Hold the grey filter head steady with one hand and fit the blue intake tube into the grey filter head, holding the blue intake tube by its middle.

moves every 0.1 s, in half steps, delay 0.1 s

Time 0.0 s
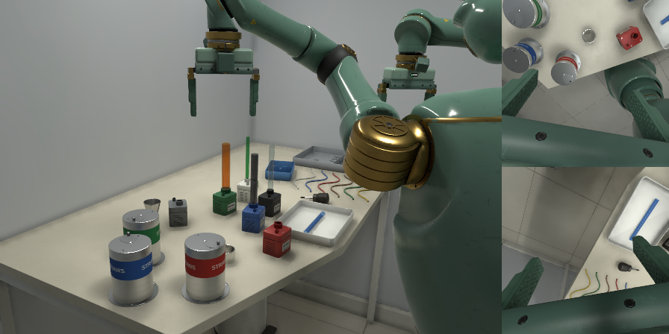C516 R595543499500600500402500482110e666496495 L487533457500600500599500517110e547508481

hold
L501500499e507484493
Le523462483
R501498499 Le529448475
Le530442468
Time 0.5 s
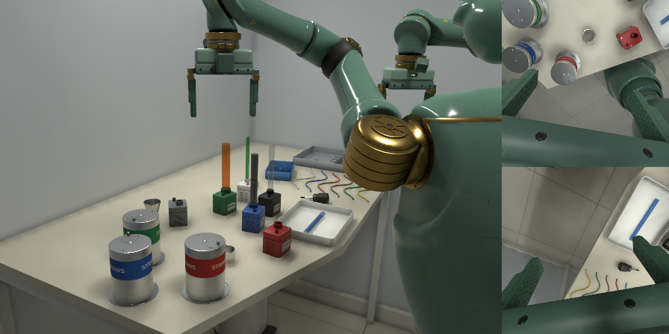C516 R595543499500600500402500483110e666496495 L487534457500600500599500517110e549504479

L499498499e529438461
Le529436455
Le525434448
Le521434441
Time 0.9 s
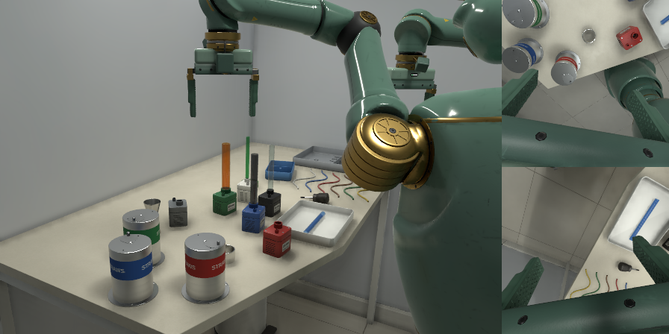C516 R595543499500600500402500482110e666496495 L486533456500600500599500517110e555492471

Le514448448
L500498500
hold
hold
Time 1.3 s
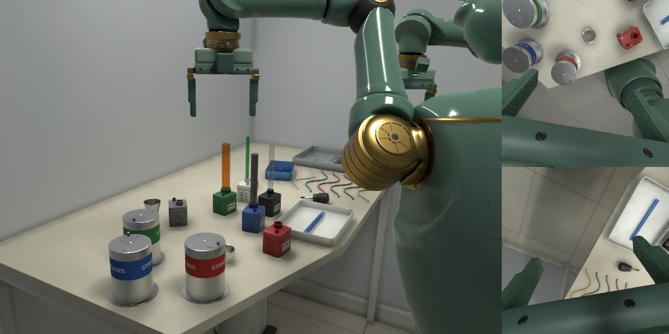C516 R595543499500600500402500483110e666496495 L487533456500600500598500517110e558482462

hold
R487514501499504501492 L491514511504500501495
R474530505496510504479 L481530527511500503487
R459548512494516506500 L469548543517500503500
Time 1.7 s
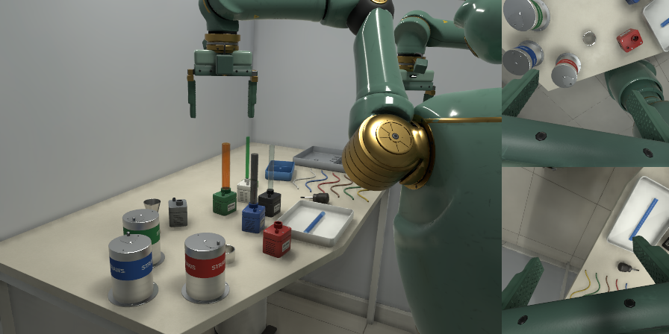C516 R593545499500600499401499485095e666496496 L486535458499600502598501517097e558482463

R447558515491518505485 L462558553521500505491e471524525
R440564513490520507500 L459564559523498506500e468530528
R439570512491522508484 L456568561524498508491e467534529
R439570512491522508500 L456570564524498508500e465540530
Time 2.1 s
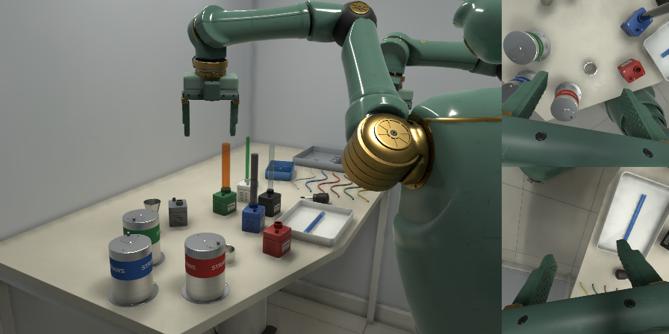C516 R582557502495600493400495498060e658505500 L477548469496599517598501518079e552487468

R436570512491522508485 L456570564524496508491e464542529
R433570509494522508500 L458570563525496506500
R433572506494520508491 L459570561527496508494
R436570503493520510500 L458572560525496509500
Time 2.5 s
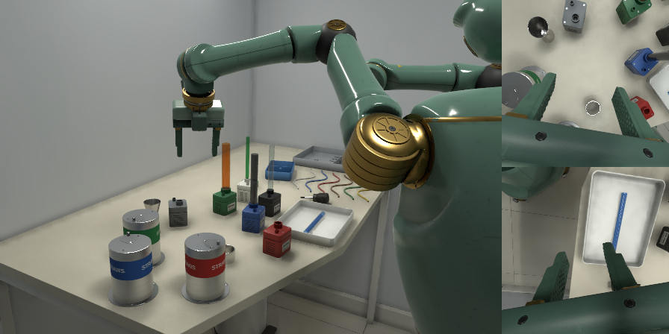C516 R569572504489599489402490515034e648517502 L468563483492594533598502520064e544496474

R436572503493522510500 L461572560525496509500
R439574503493522510500 L462572562527496508500
R442574503494522508500 L464572557527496508500
R452570505494522508500 L468566550525496506500
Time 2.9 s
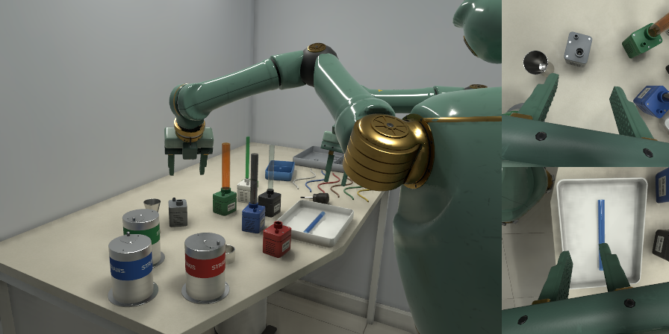C516 R556588505481597485406486530034e638530500 L460578496486586549597502524064e537508479

R463562505494520508500 L475558543523496506500e476546509
R477548505496514507500 L482544531517496506500e483532505
R489534505497510506500 L490530521513498504500
R496516504500506503500 L494514511
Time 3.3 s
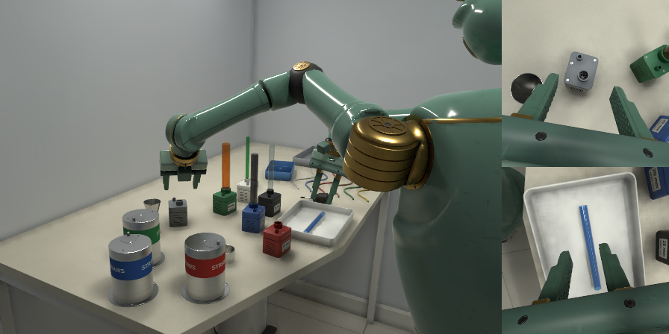C516 R549600506475595484411484542034e633540498 L455590504482578559596503526064e531518481

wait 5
L501498499
R501498499
hold
hold
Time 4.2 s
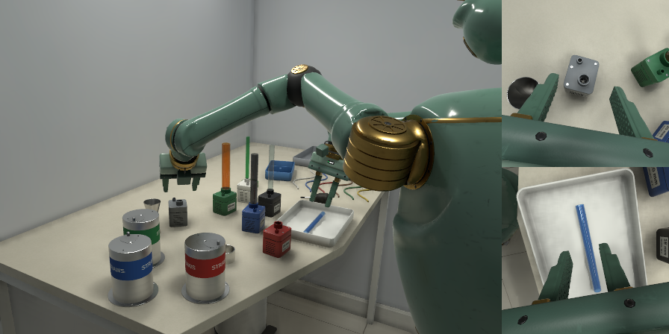C516 R548601507474595485412483544034e633542498 L455591505481577561596503527064e530520481

R501514504500500500492 L499516501501500499500
R500528511 L499534504501498499500
R498540516 L496546507501498499500
R497540514500502500500 L494544511
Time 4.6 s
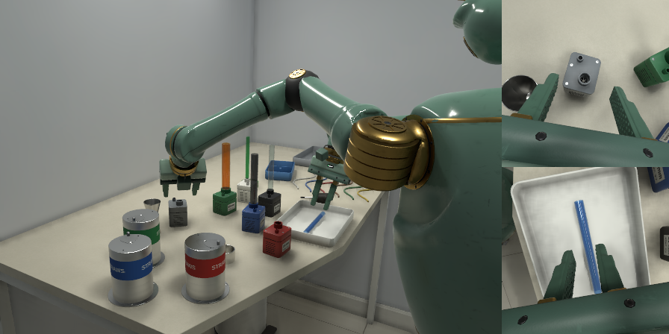C516 R548605508474595484412483543026e632544498 L454596506481577561596502527064e529522482

R498538510 L496540510501500499500
R497534506 L497536511
R496528504 L496530510
R496524501500500500500 L497524508
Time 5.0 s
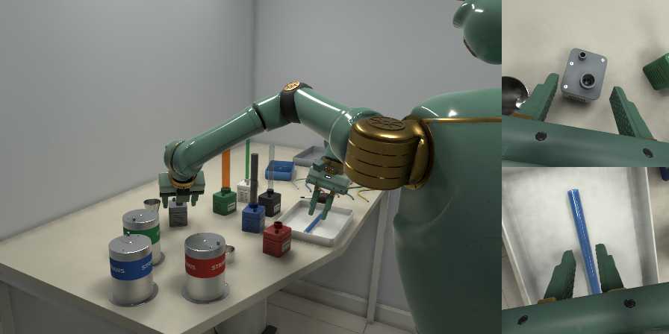C516 R548613510474595484412483544026e630549496 L453604508482577562596500527064e527529482

R496518499 L498518507501498499500
R497514497 L500512506
R499508499 L500508503500500500500
R499504499500500500474 L500506503500500500460
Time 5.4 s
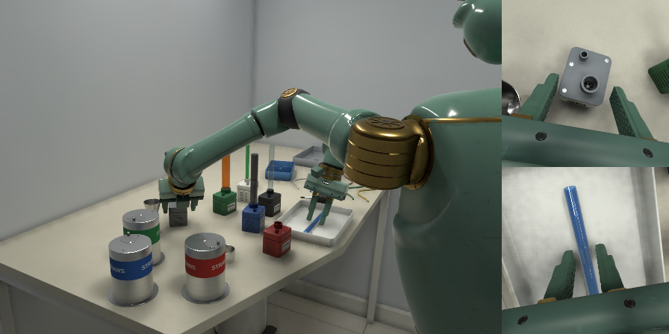C516 R547617510474595484412483544026e628551494 L453608510482576562596500528064e526533482

R499504499 L499502501500500500460
R499504499 L500500500500500500460
L500500500500500500490
L500500500500500500490
L500500500500500500490
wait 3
R500486497497500503500 L507488493499504501500
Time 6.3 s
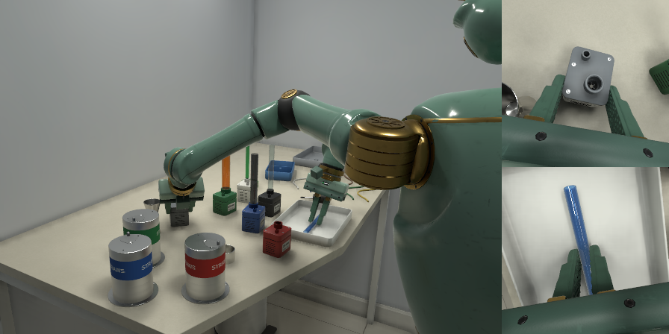C516 R547617510474595484412484544012e627552493 L453609510482576562596500528049e526533482

R499466496496502507500 L514478486497508503500
R500444494491504511500 L527466476497516503500e510464499
R502434493486504517500 L539462468494522503500e510452496
R502432490478504521500 L550460460494526503500
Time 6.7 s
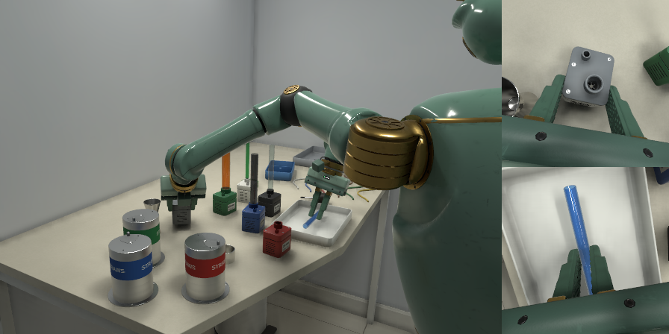C516 R546611510470594481413481546012e631549496 L456605507485577562598502522049e528530483

R502436487474506525500 L559462457493528501500
R502440487474506528500 L566462456493528501500
R504442487474506528500 L570462457494528503500
R504444487473506526500 L574464459494528503500
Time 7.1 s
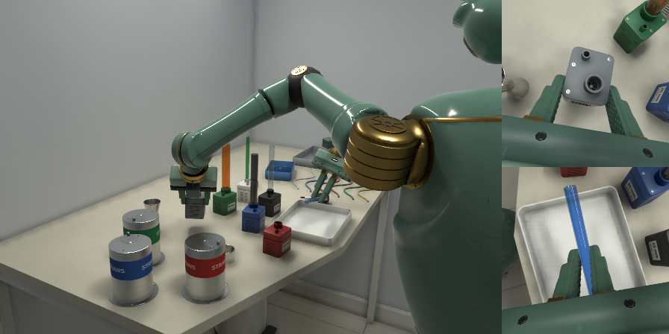C516 R546598508454583468419475553012e640549501 L467597499494580560600505503049e532519482

R503448486473506526500 L577466462496528501500
R502452484473506526500 L580470465496528499500e531442484
R505454485471506525500 L584472469496528499500e531446481
R505454485471506525500 L585476473496530499500e540452484
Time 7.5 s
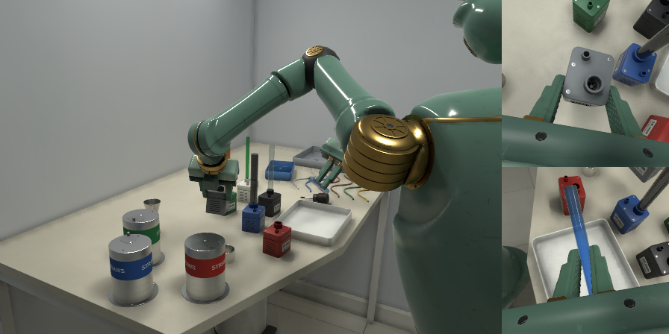C516 R547587505438565456427472562012e649555504 L483590491504582557598506484049e539508479

R503456486473506524500 L587480478499530499500e538462485
R502462484473506524500 L588486485499530499500e540466484
R502464484471506525500 L586492492499530499500
R500468486471506525500 L586498497499532496500
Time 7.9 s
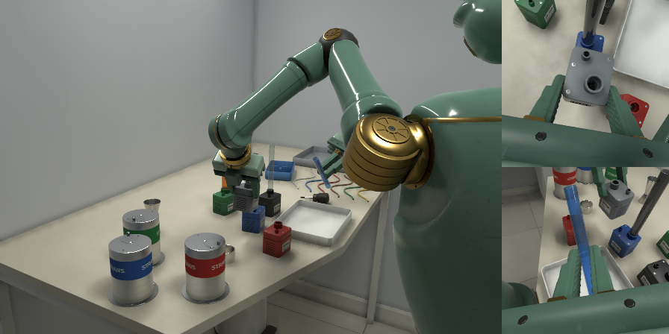C516 R548578502427544449434473571012e655562503 L500586486516583553593506464049e547499476

R497470486471506525500 L585502504500532494500
R495476486471506522500 L580510511500530494500
R493482487470506523500 L577518517501530496500
R490488490470506523500 L572524523503532494500
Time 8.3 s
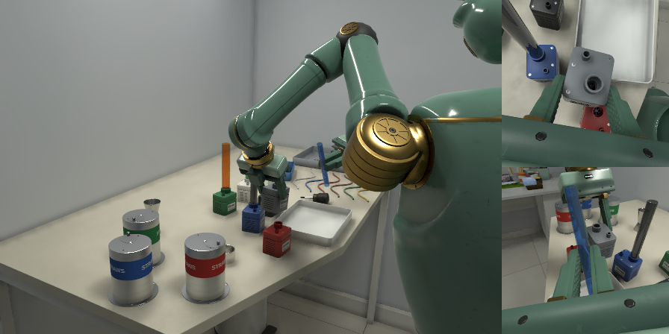C516 R547572499419520445442479579012e657572500 L518587487529583548583503444049e557497475

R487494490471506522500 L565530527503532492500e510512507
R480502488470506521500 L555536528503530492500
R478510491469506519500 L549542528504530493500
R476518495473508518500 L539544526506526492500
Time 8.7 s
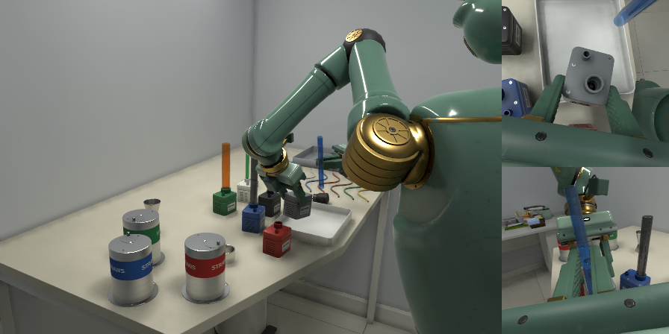C516 R544571497415495447448488585012e654583493 L531594493543581541569500427049e560500477

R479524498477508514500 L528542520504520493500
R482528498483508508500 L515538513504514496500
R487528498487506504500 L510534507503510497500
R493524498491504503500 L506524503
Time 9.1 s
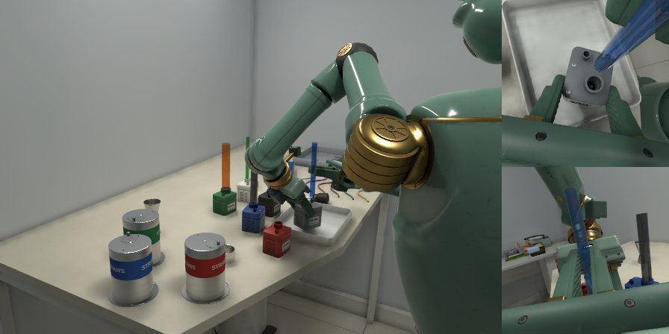C516 R540576496414478454454498589012e649591484 L538603497553577536556500417049e558508481

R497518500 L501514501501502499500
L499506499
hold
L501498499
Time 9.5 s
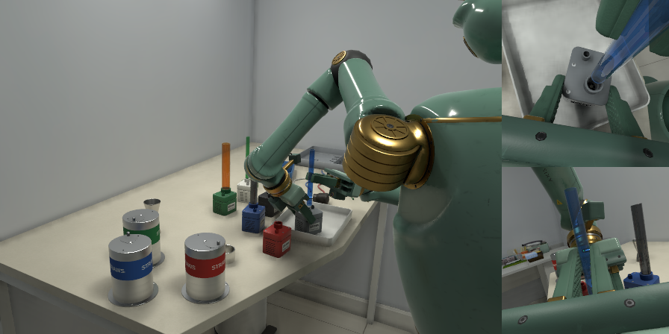C516 R539580497413475457455501589012e648593482 L538607498554576535554500416049e556511482

hold
R500500497
R494502494
R490504493503500500500
